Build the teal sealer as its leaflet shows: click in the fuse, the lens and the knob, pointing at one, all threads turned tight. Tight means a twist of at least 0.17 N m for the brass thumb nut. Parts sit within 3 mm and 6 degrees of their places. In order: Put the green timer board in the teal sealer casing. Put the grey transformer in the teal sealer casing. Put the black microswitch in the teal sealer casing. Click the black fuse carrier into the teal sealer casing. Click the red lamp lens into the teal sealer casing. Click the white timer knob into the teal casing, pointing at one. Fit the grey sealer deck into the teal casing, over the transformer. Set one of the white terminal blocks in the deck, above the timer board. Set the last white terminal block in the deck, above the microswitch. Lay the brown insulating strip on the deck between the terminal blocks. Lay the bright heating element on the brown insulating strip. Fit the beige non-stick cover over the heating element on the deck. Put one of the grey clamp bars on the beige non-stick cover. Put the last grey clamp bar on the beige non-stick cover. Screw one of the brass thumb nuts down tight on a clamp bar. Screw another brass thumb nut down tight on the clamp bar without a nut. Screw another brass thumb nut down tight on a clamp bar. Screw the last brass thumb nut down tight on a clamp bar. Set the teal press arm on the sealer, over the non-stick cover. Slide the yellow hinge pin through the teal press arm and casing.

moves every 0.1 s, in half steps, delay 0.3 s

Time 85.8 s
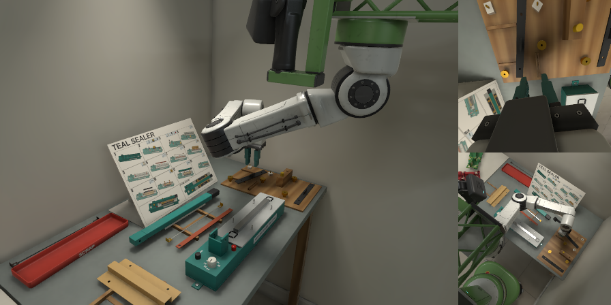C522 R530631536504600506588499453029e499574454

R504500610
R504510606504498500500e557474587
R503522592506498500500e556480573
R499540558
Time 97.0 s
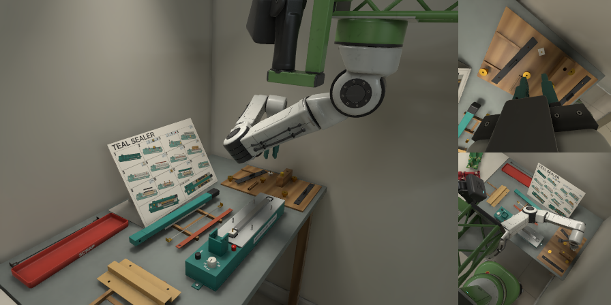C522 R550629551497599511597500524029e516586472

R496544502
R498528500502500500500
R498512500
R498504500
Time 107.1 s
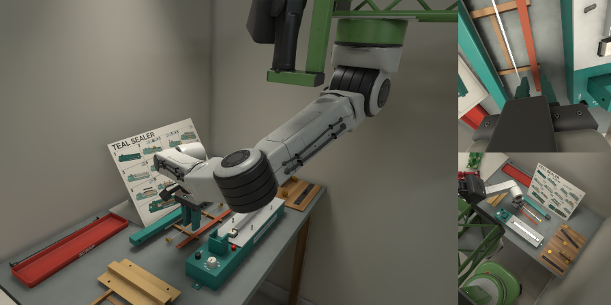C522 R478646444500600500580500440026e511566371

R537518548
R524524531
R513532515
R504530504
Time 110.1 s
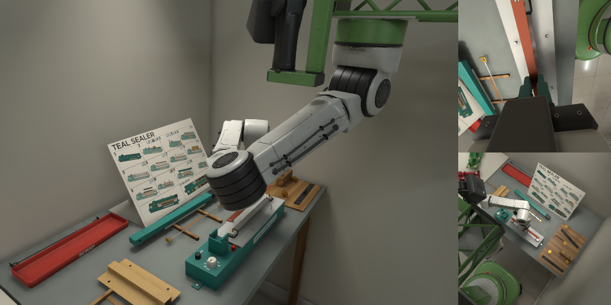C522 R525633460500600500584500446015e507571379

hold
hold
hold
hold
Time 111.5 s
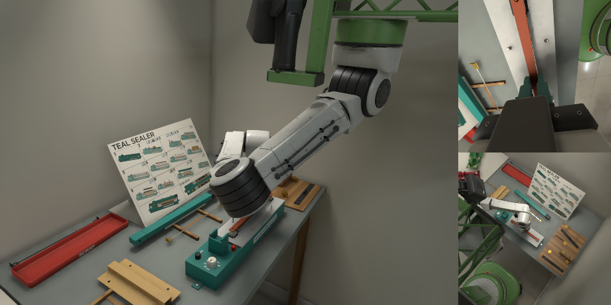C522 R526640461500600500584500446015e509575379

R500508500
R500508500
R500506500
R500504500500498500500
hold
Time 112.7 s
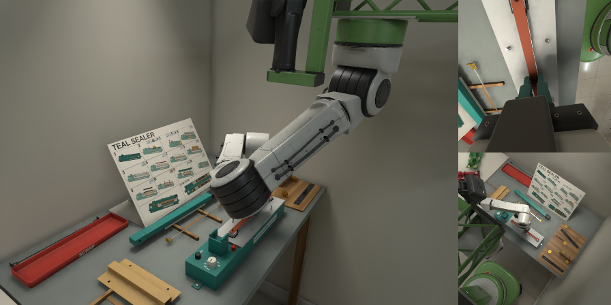C522 R526642460500600500584500446015e509576380

hold
hold
R502488500
R500474500
R486454499500502500503
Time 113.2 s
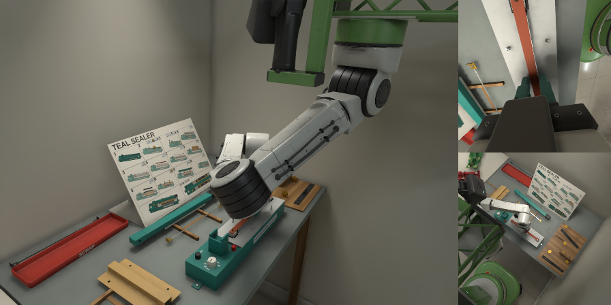C522 R526642460500600500584500446024e509576380

R470444494
R439460488500502500500
R411484483500502500500
R395498482500504500500
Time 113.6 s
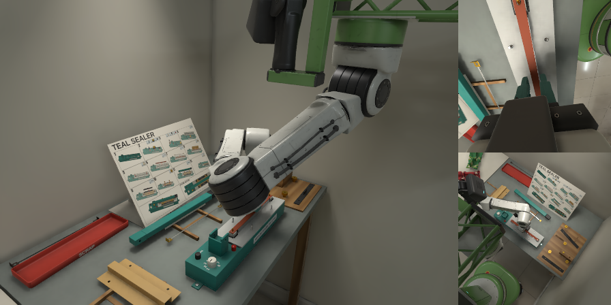C522 R525637460500600500584500446024e508573379

R395500482500504500500
R395500480500504500500
R393500480500504500500
R393500480500504500500
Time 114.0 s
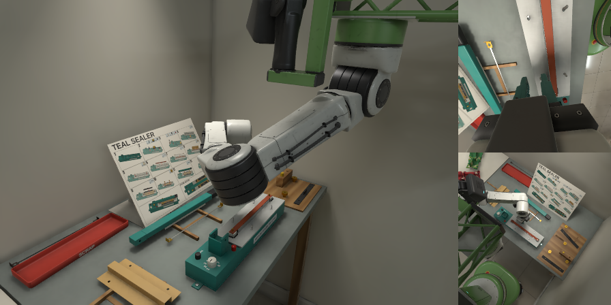C522 R508631457500600500583500444027e507565375

R397502484502504502500
R405512484500504502500
R417524485500504502500
R448542491
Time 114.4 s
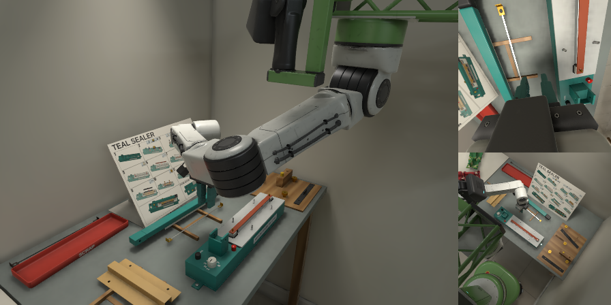C522 R485632453501600500581499442027e506561374

R480552497
R498544500
R500528498
R500512500
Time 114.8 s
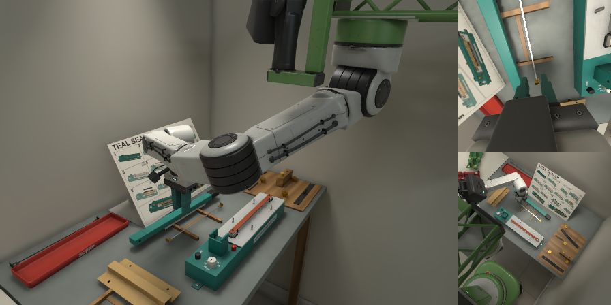C522 R468637450500600500580500440027e504562377

hold
hold
hold
hold
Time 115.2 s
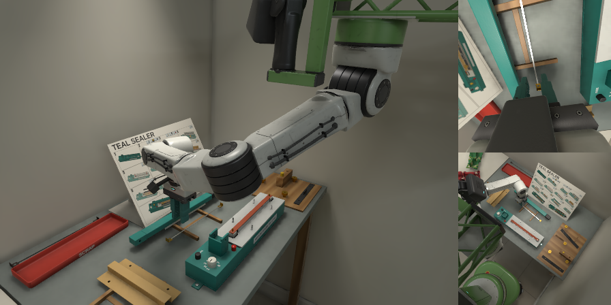C522 R468643450500600500580500440027e505565378

R508504508500500500489
R519508521
R534516540e491510523
R543520555e486514533
R545524557e488520537
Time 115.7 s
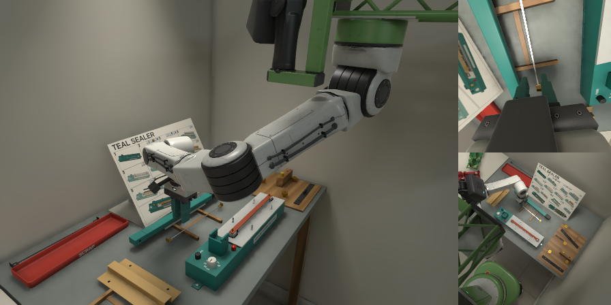C522 R469644451500600500580500440027e505566379

R537524548
R524530529500498500500
R513534515
R504530506
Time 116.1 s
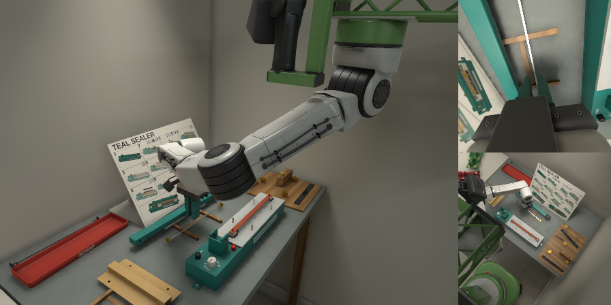C522 R477648462500600500580500440016e503569385

R502522502500500500484
R500512500
hold
R500500500
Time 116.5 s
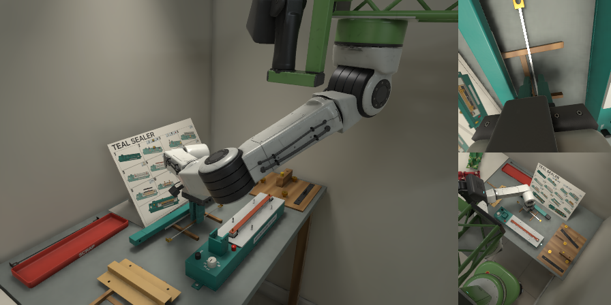C522 R479655465500600500580500441016e503573389

hold
hold
hold
hold
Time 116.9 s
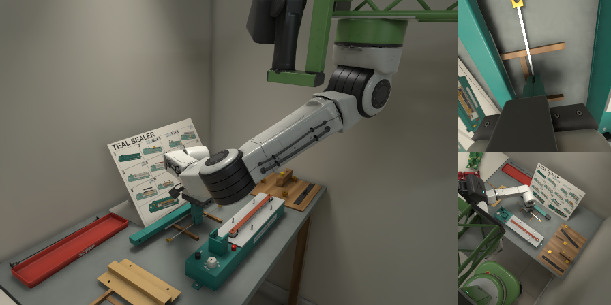C522 R479656465500600500580500440003e503574389

hold
R500488500
R500472500
R500448500
R502426500
R510410499e487452483
R522406497e489452481
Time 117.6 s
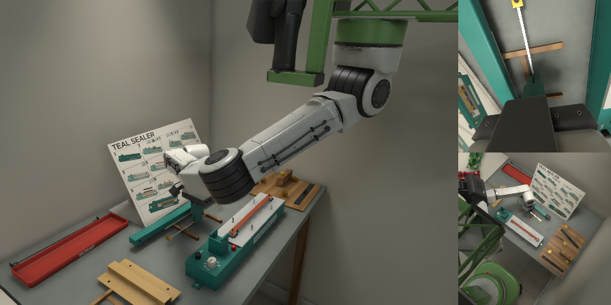C522 R479654465500600500580500441002e503573389

R550424495500498498500e497466478
R579450493500496498500
R597474490500496500500
R603492488500496500500
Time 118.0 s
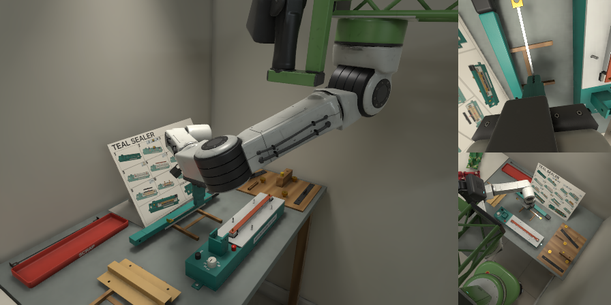C522 R482636465499600500580500441002e500564385

R607500490500496498500
R607500490498496498500
R603502490498496498500
R593508491500496500500
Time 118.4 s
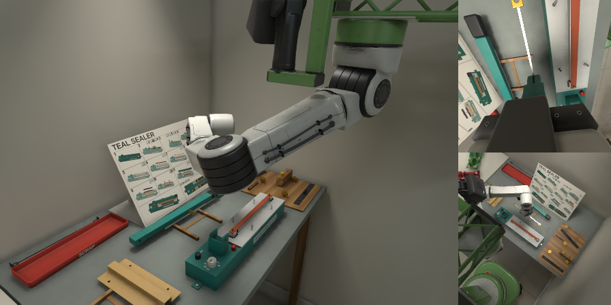C522 R500629463499600500582501443002e503564380

R562526494500496500500
R532542496
R512538499
R502524500
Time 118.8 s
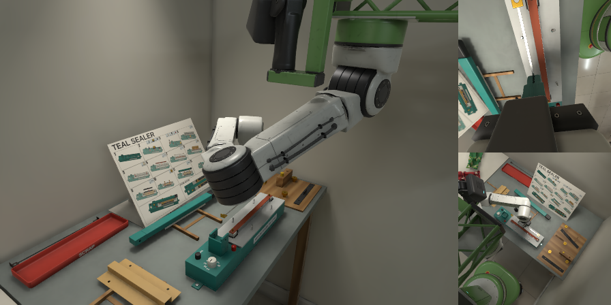C522 R522630461500600500584500445002e506569380

R500512500
hold
hold
hold
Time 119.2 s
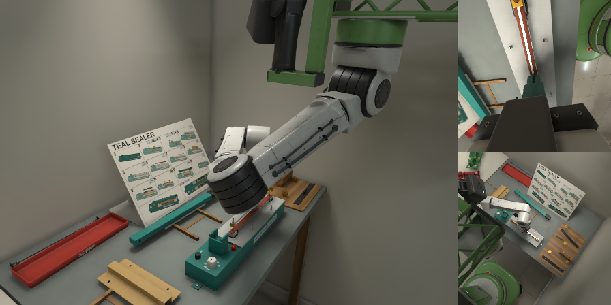C522 R526637460500600500584500446002e508573380

hold
R498504502
R498508502
R500510500
R500510498
R500512500
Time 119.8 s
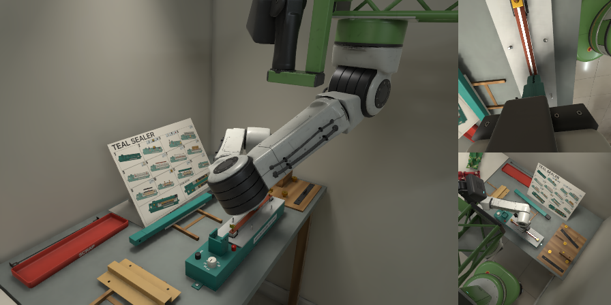C522 R526638461500600500584500446002e508574380

R500512500
hold
hold
R500500500500500500512
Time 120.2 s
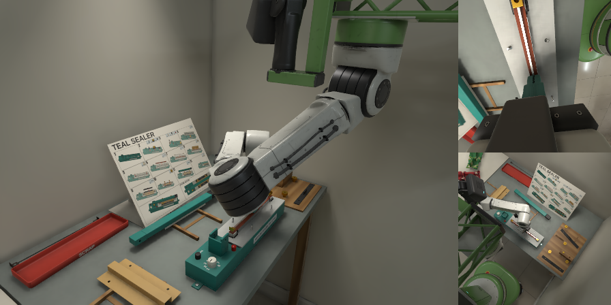C522 R526640461500600500584500446002e509575380

hold
hold
hold
hold
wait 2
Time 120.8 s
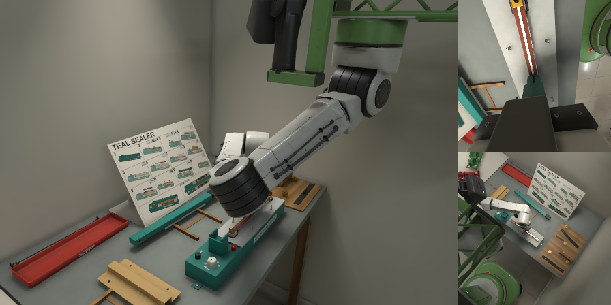C522 R526641461500600500584500446005e509575380

hold
R500488500
R500472500
R502444500
R496424496500498500520
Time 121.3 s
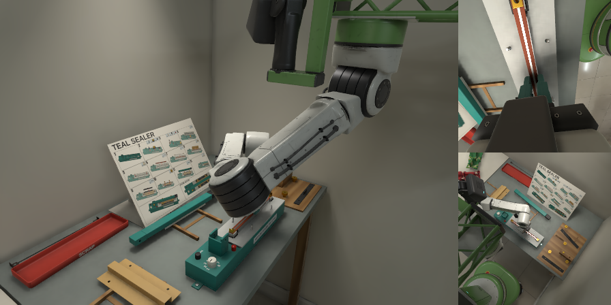C522 R526641461500600500584500446014e509575380

R479426481500488500500
R460442464500476500500
R447468451500466500500
R439490444500462500500
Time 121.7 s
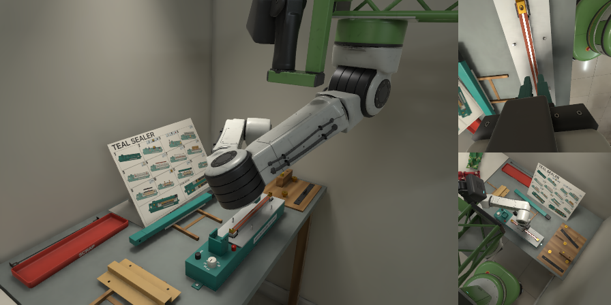C522 R525628460500600500585500447014e506571380

R435500442500462500500
R437500442500462500500
R437500442500462500500
R437500442500462500500
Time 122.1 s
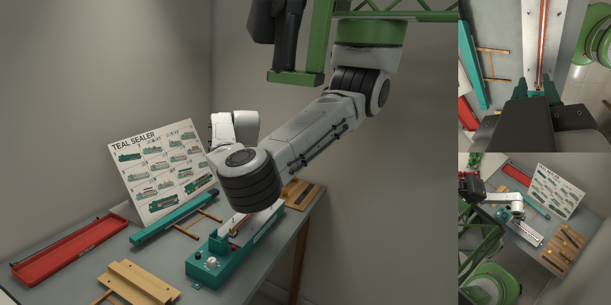C522 R513623449500600500595500470034e512565368

R437500444500464500500
R437500444500464500500e528488474
R435498442500462500500
R437498442500462500500
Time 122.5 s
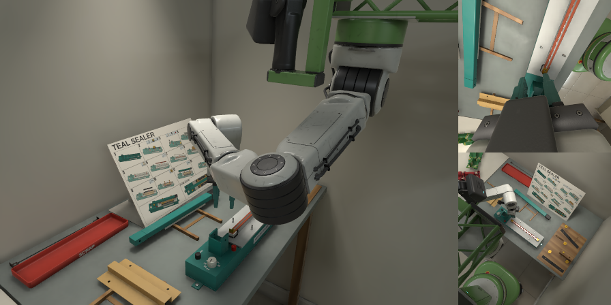C522 R500623437500600500600500498034e522563358

R437500444500462500500
R437500444498462502500
R437500442498462502500
R437500442500462500500
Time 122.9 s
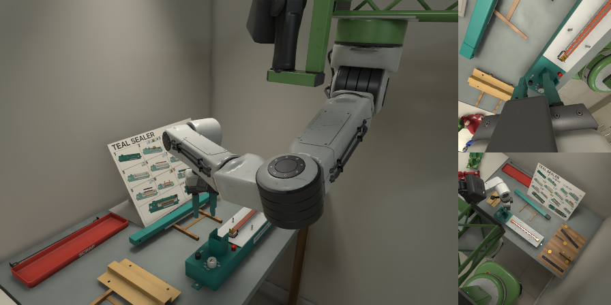C522 R487623425501600501597499525034e527561353

R437500442500462500500e500494498
R437498444500462502500e496492500
R437498444500464502500e492494504
R437502444500462500500e488498507
